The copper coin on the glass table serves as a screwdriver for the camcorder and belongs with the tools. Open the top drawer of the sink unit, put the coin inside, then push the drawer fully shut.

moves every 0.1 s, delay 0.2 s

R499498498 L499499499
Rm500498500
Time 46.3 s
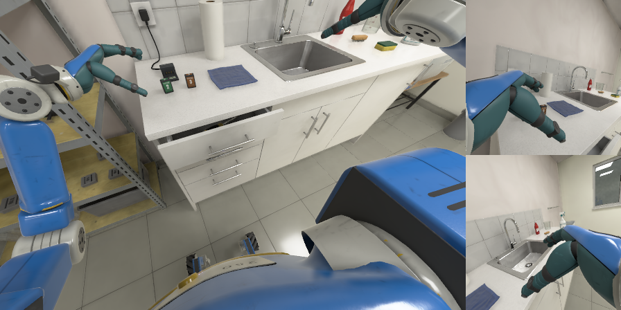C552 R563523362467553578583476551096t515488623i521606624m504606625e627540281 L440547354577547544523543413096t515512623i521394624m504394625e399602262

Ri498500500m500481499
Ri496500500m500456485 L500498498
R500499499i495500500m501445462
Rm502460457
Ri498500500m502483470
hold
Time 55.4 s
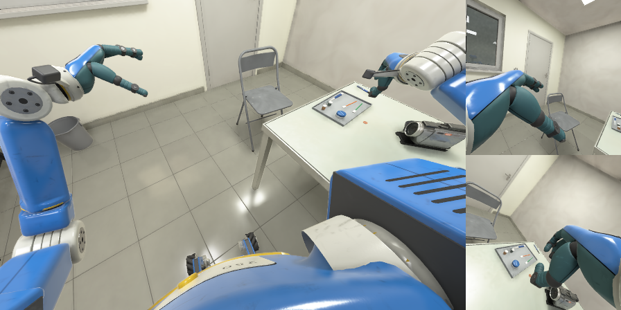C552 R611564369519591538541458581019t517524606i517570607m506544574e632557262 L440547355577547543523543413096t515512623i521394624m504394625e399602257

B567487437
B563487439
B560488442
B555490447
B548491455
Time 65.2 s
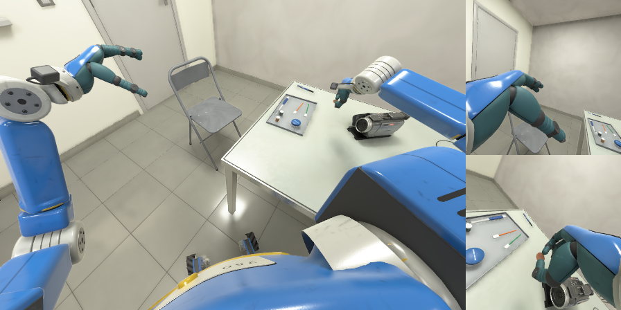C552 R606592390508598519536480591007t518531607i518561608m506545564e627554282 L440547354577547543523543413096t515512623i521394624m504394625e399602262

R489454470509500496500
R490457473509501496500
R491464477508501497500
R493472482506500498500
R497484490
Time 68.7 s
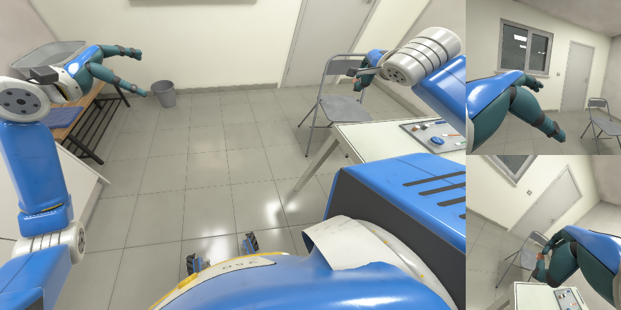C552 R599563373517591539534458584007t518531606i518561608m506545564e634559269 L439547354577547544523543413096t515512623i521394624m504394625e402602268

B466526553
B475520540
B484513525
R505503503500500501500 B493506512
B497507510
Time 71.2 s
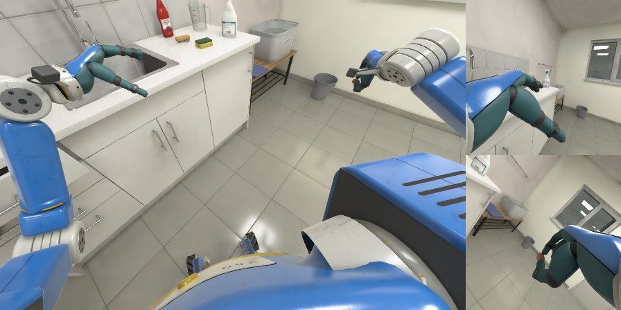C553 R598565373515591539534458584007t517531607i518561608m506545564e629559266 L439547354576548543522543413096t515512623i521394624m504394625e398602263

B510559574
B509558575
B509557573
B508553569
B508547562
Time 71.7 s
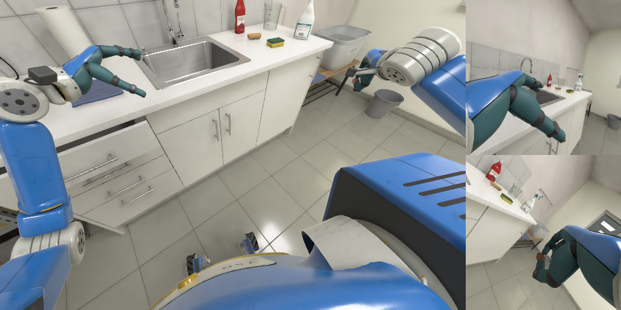C552 R598563372516591539534458584007t517531607i518561608m506545564e635558266 L439548354577547543523543413096t515512623i521394624m504394625e403602264

B507540552
B506530538
B504519524
B502507510
hold
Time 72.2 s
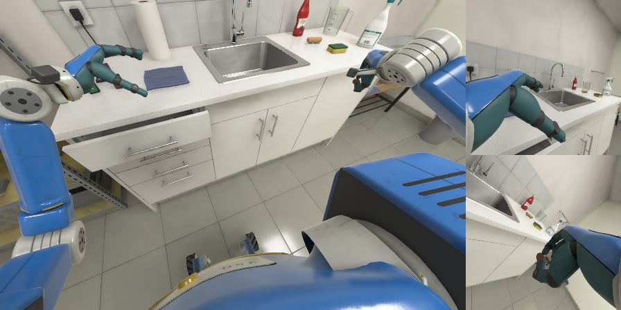C552 R600563373517590539534457584007t517531607i518561608m506545564e634559269 L440548354577547543523543413096t515512623i521394624m504394625e402602263

hold
R503500500
hold
hold
hold
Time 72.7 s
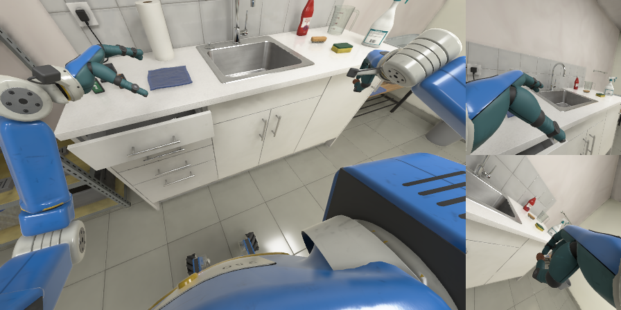C552 R599564373516591539534458584007t517531607i518561608m506545564e630559269 L440547354576548543523543413096t515512623i521394624m504394625e398602262

hold
hold
hold
Le491495496
Le478488489
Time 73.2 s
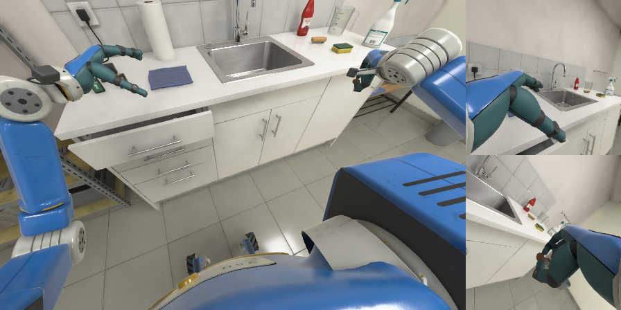C552 R599563373516591539534458584007t517531607i518561608m506545564e630559269 L440547354577547543523543413096t515512623i521394624m504394625e399602262

Le470481485
Le469477484
Le471475484
Le473473485
Le475471486
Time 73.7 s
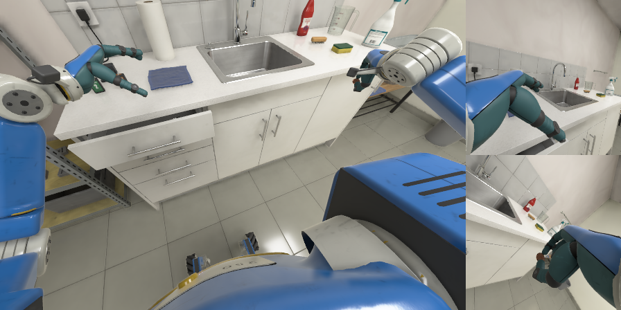C552 R599563373516591539534458584007t517531607i518561608m506545564e630559270 L440547354576548543523543413096t515512623i521394624m504394625e388595257

Rt501502498 Le478471487
Re498510504
Re496521507
Re493526511
Re491526513
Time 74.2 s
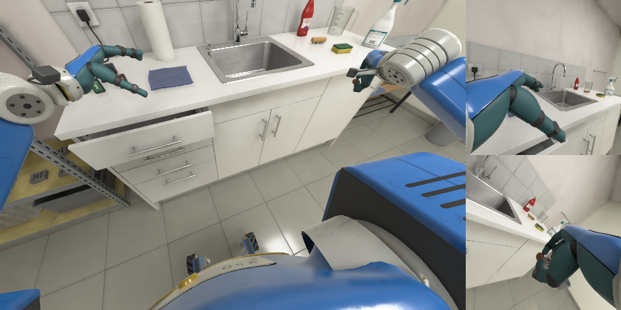C552 R599563373516591539534457584007t518531607i518561608m506545564e630560270 L440547354577547543523543413096t515512623i521394624m504394625e377582250

R497499499e492524511 L499500498t500495501i500505501m500506500
R486500503500497500500e493512514 L499504496501498502500t500489501i500512501m500512500
R473501508500494500500 L498509493502495504500t500488501i500514501m500512500e498503491
R460502512499492500500 L498514491503493507500t500487500i500511500m500512500
R452503514499490500500 L498517489504492508500t500488500i500511500m500512500
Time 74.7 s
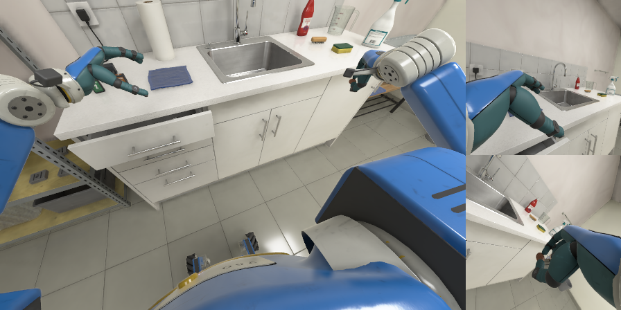C552 R595564374515591540532458585007t518531607i518561608m506545564e626572276 L440549354575549545524544414085t515504624i521404626m504403625e377582249

R448503514499489500500 L498520488504492509500t500488500i500511500m500512500
R446504513499489500500 L498521488504491509500t500488500i500511500m500512500
R446504510500489500500 L498521488505491509500t500489500i500510500m500511500
R445505508500488500500 L499522487505490510500t500497500i500502500m500501500
R445505506499488501500 L498522487504490510500t501486498i500510498m500505499
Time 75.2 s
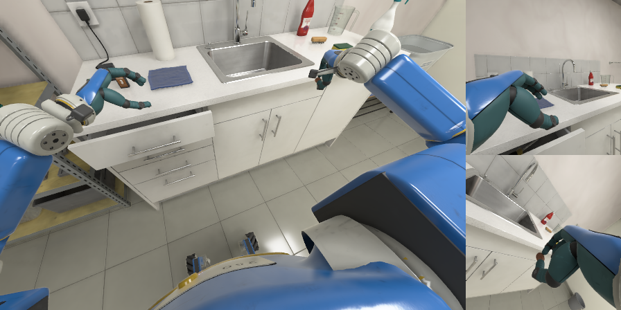C552 R570567382509591540516460590007t518531607i518561608m506545564e623564289 L438559349559555559529554421049t515485625i521422626m504421625e378589242

R444504504499488501500 L499522488504491510500t500500499i500502500m500501500
R445504501499489500500 L499522489505491509500t500489498i500510498m500506499
R445504498499489500500 L499522488505491509500t499503500i500499500m500499500
R445504495499489501500 L498522488504490510500t500502501i500497500m500501500
R446504493499489501500 L498521488504490510500t500505501i500495501
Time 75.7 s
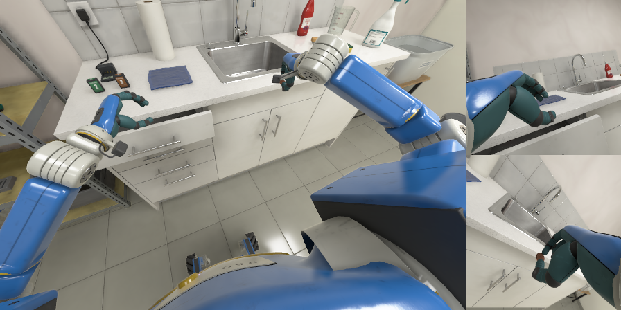C552 R541570384501592539497461592007t518531607i518561608m506545564e613565305 L437572344538558572531566431030t515475623i521432624m504427625e385602234

R446505491500489500500 L499522488505491510500
R446505489500489500500 L499523488505491510500
R446504487499489500500 L499523489504490509500e527520477
R447504484499489500500 L499522489504490509500e529519477
R448504482499489500500 L499522489505491510500
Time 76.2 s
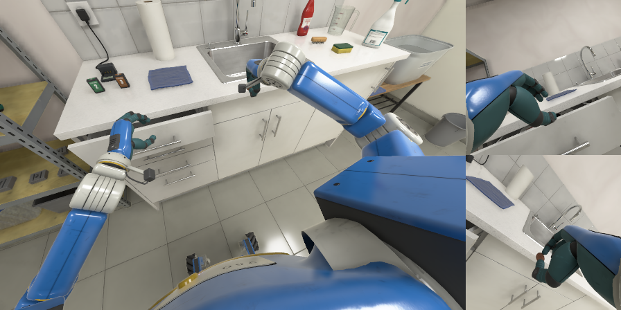C552 R513573380493593537480462590007t518531607i518561608m506545564e597571319 L435584338514556581529576442037t515479624i521427625m504427625e398615222

R449505480499489501500e467506515 L499523489505491510500
R450504478499489501500e468504513 L499522489505490509500
R452504475499489500500 L499522489504490509500
R453504473499489500500 L499523489504490510500
R453505471499489500500 L499523489505490510500e546508477
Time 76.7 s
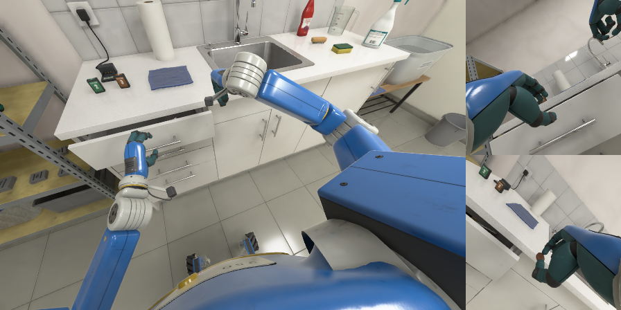C552 R485577370486593533462464585007t518531607i518561608m506545564e579575328 L434596333490550586525585454037t515480624i521427625m504427625e416625209

R454505470499490500500 L499522490504491509500e538504481
R457504470499490501500 L499520491504492509500e529501485
R464503474499492501500 L498517492503493508500e516500490
R473502480500494500500 L499512494502495506500e503499495
R484500488500496500500 L500505496502497503500
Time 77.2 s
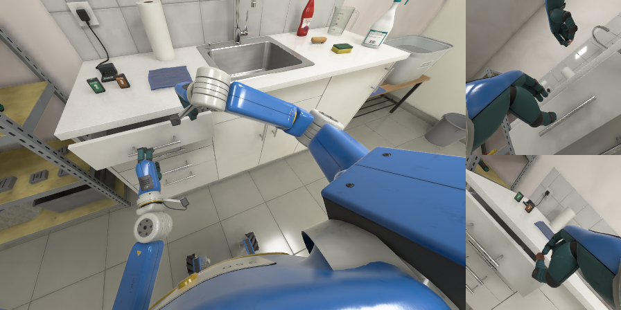C552 R461580355481594529447466577007t518531607i518561608m506545564e561578333 L433608328469540586517591463037t515480624i521427625m504427625e437628198

L500501498
hold
hold
hold
hold
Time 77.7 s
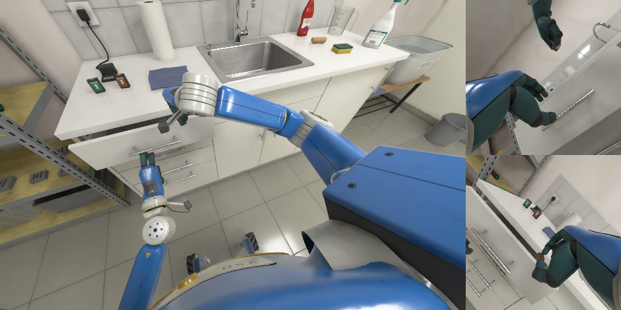C552 R456580351479594527444466575007t518531607i518561608m506545564e555578333 L432610327464537586515593466037t515480624i521427625m504427625e438628196

Rt499502498 L500497499
L500497498
hold
hold
hold
L497504508502500501500t500496500i500502500
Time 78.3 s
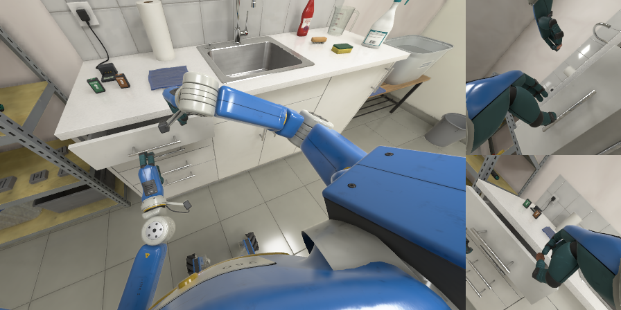C552 R456580351479594527444466575007t518531607i518561608m506545564e555578333 L432610327464537586515593466037t515480624i521427625m504427625e438627196

L494509516504500502500t501485497i500509498m500504499
L491512523506500503500t500495500i500503500m500501500
L490513526506500503500t501485496i500510498m500506499
L489512528505500502500t500500501i500500501m500501500
L488509529504500501500t501491498i500506499m500504500
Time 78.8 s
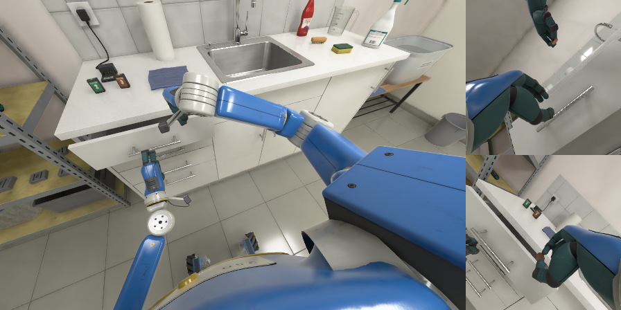C552 R456580352479594527444466575007t518531607i518561608m506545564e555578333 L429614334463531588512595472025t516471623i521432625m504429625e433628202

L489505527t499510502i500495501m500499501
L491503523t499509502
L493501517i500495501
L495500512
L497499506
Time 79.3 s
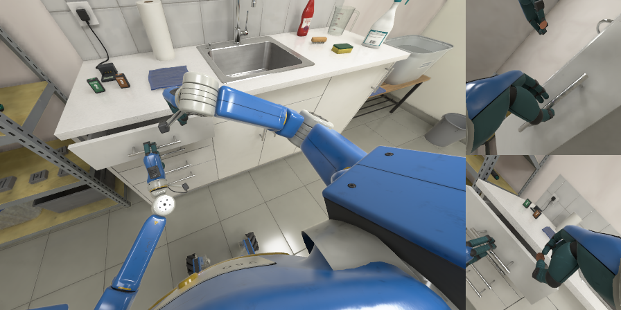C552 R456580351479594527444466575007t518531607i518561608m506545564e555578333 L424618348463526589510597476026t515473624i521432625m504431625e425628217

hold
hold
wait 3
L502499499
hold
hold
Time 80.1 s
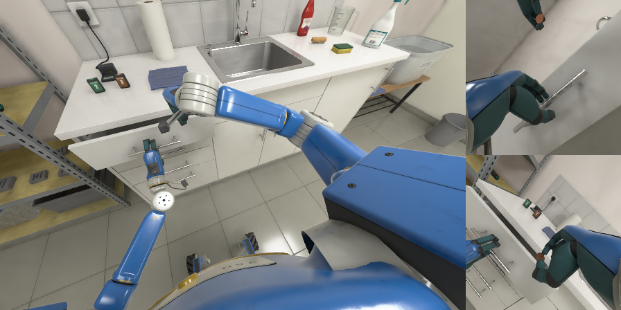C552 R456580351479594527444466575007t518531607i518561608m506545564e555578333 L422618351463526589511596476029t515475625i521431625m504431625e424628221

hold
Lt500494500i500504500m500505500
hold
Lt500494500i500505500m500505500
Lt500495500i500505500m500505500
Lt500495500i500505500m500505500
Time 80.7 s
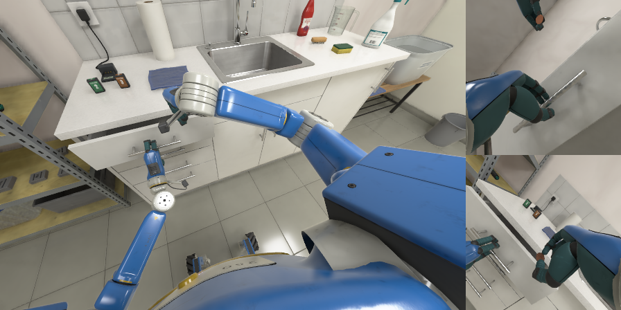C552 R456580351479594527444466575007t518531607i518561608m506545564e555578333 L423618351463526589511596476020t515470625i521435625m504435625e424628221

Lt500495500i500505500m500505500
Lt500495500i500505500m500505500
Lt500500499i500505500m500505500
L500498500t500501499i500505500m500505500
Li500505500m500505500
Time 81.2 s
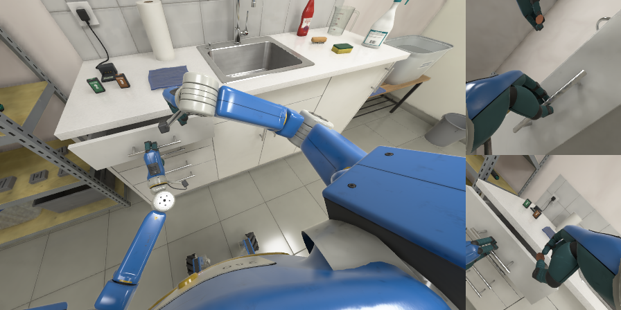C552 R456580351479594527444466575007t518531607i518561608m506545564e555578333 L423618351463526589511596476007t515465625i521442625m504443625e424628221

Li500504500m500502500
Lt501490498i500505498m500501499
Lt502478492i499511494m500505496
Lt504468485i498518489m500509494
Lt504468484i498519489m501509494
